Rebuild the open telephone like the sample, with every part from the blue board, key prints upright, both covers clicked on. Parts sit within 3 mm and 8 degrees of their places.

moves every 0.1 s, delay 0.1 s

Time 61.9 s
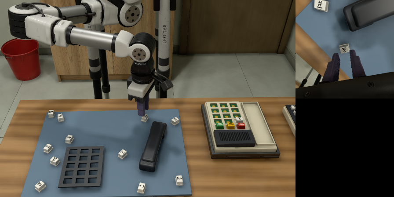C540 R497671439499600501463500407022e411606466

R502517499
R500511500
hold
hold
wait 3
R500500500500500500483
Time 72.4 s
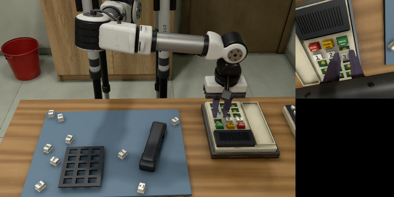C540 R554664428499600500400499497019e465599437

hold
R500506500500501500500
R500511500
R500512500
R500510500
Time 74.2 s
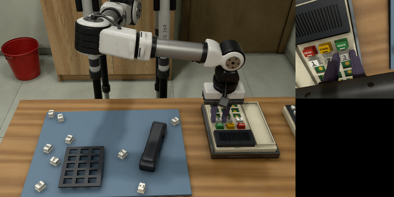C540 R554670428500600500400500498022e465602437

R475473503500506500500
R453482504500511500500
R440490504500514500500e443493520
R438495505500515500500
R438499506501516501500
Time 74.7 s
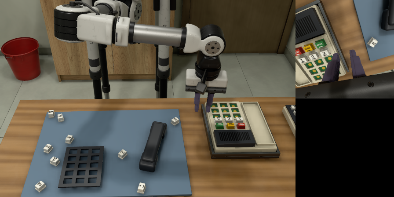C540 R537660429500600499401500512022e448595443

R438500506501517501500
R437500505501518500500
R437500505500518500500
R438502505500518500500e453502546
R438502505501518501500e458503548
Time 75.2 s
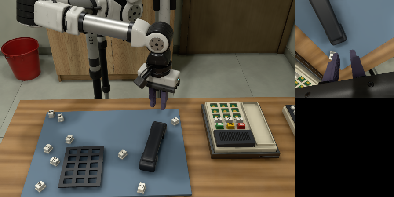C540 R505659432500600500409500542022e420593462

R438503505501519501500e461504551
R438503505500519501500e467504552
R438504506500518500500
R438505506500517500500
R438506505500517501500
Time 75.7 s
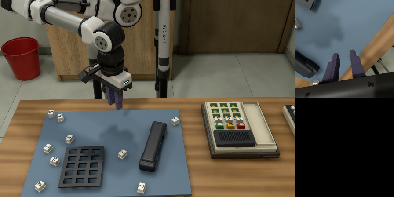C540 R472661435500600500428500570022e400596489

R438507505501517501500
R439509505501517501500
R441511505500516501500
R453514504500515500500
R468515503500513500500
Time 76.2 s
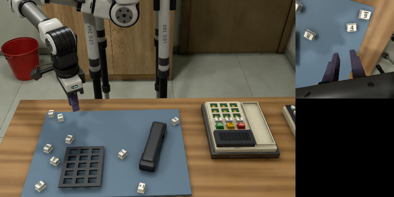C540 R440665438500600500453499588022e393599514

R484510501500508501500
hold
hold
hold
R498506499500500500510
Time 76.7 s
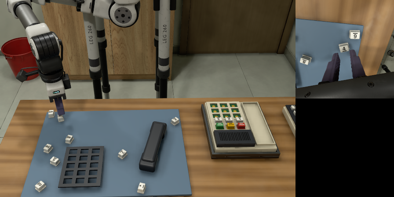C540 R431669439500600501464499593022e392601519

R495513498e497512500
R496517499e497513500
R499517500
R500511500
R500504500
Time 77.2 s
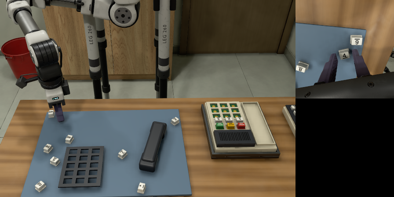C540 R430675439500600501464499593032e391605518

hold
hold
R500500500500500500483
hold
hold
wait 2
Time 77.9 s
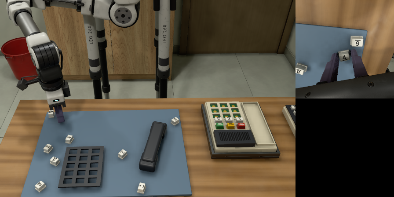C540 R430676439500600501464499593020e391605518

hold
R502492500
R504480500500499500496
R518474499500497500500
R540477499500493500500
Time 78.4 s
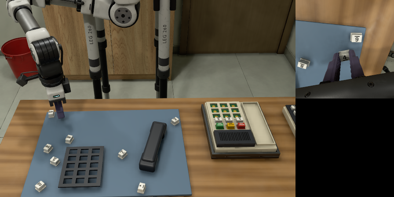C540 R431671439499600500463499593019e391603518

R556483498500489500500
R562488498500486500500
R563491498500485499500
R564493499500485499500
R563494499500485499500e519496449
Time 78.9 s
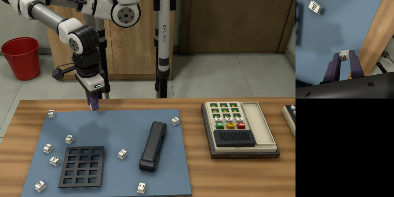C540 R461663438499600500444499583019e396596502

R563494498500484500500e524498445
R563494498500484499500e529497446
R564495498500484499500
R563496498500483499500
R563497499500483500500
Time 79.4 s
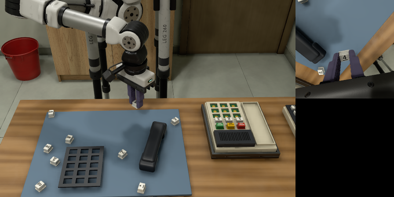C540 R494660437499600500422499563019e410594474

R563497499500483500500
R564497498500483499500
R563498498500483499500e555505461
R563499498500484499500
R563500498499484499500
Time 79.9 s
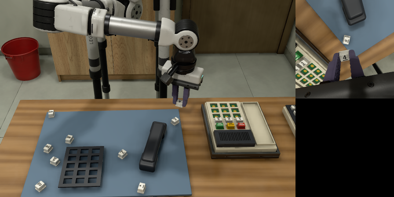C540 R528659436499600501407499536019e436592450

R563501499499484500500
R563503499500485500500
R563506498500486499500
R555509498500487499500
R541512498499487499500
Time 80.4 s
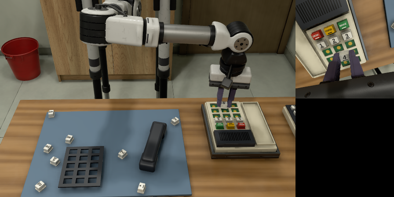C540 R561661435499600501400499509019e469595438

R524511498499490499500
R509507499
hold
hold
hold
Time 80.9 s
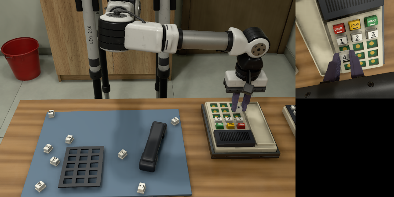C540 R570665435500600500400500498019e480599436

R500505499
R500510499
R500512499500499500500
R500510499
R500508500500500500500
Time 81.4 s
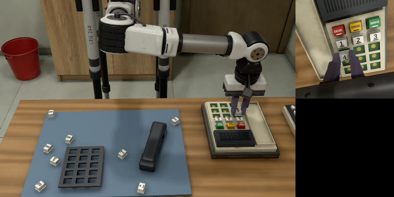C540 R570668434500600500400500497019e480600436

R500506500
hold
hold
R500501500500500500510
R500501500500500500503
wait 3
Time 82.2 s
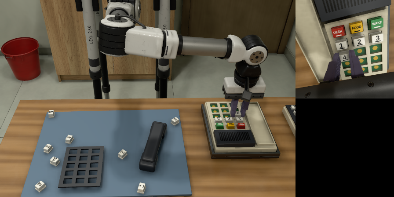C540 R570670434500600500400500497019e480602435

hold
hold
R499485500
R495472498
R475472492500502500500e475488504
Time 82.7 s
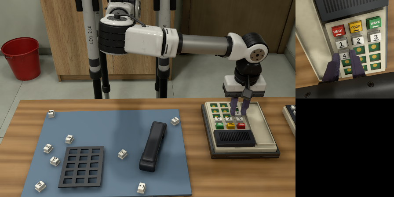C540 R570666434500600500400500497022e480601436

R454482486500504500500e455493505
R441490482500505500500
R439494481500506500500
R439497481501506501500
R438498481501506501500
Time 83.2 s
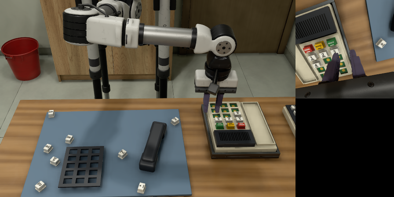C540 R544659426500600499400500505022e458596440

R438499482500506500500
R439500482500507500500
R439501482500507501500e456505525
R439501481500507501500
R438502481500507500500
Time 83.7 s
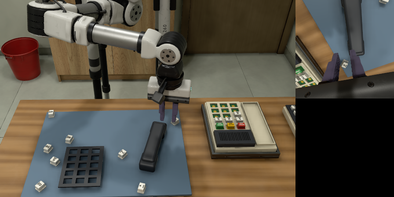C540 R511659417500600500401500517022e431597451

R438502481500507500500
R438503481500507501500
R439503481500506501500
R439504482500506500500
R439505482500507500500
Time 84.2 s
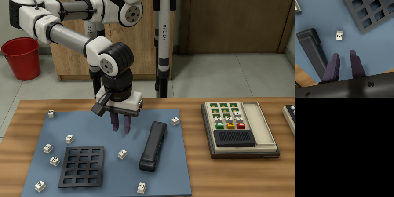C540 R479660407500600500404500529022e414599466

R439506482500507501500
R439507481500506501500
R439510482500506500500
R442512483500506500500
R454515486500505501500
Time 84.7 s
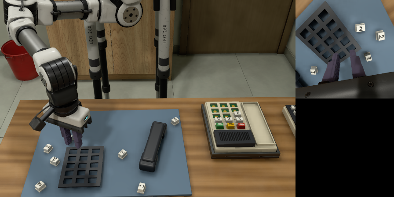C540 R447664397500600501408500540022e405603476

R468516490499505501500
R484511495
hold
hold
hold
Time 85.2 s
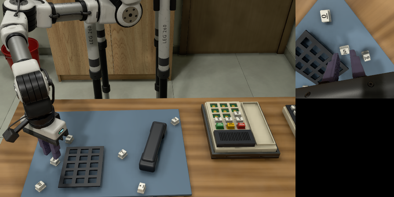C540 R435669394500600500411500545022e403607478

hold
hold
R498506497500500500505e500508497
R497513495
R498517497
R499517499
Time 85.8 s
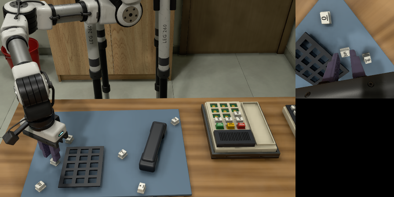C540 R435672393500600500411500545026e403609477

R499511500
hold
hold
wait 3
R501500500500500500488
hold
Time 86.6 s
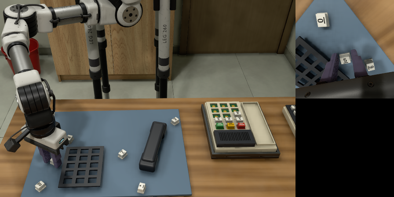C540 R434676393500600500411500545027e403612477

R500500500
hold
hold
hold
R501493501
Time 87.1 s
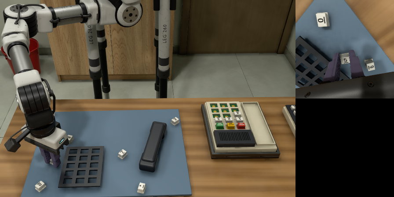C540 R434676393500600500411500545019e403612477

R504480501500500500496
R518473505500499500500
R540476512500497500500
R557483518501495500500
R563488520501494500500
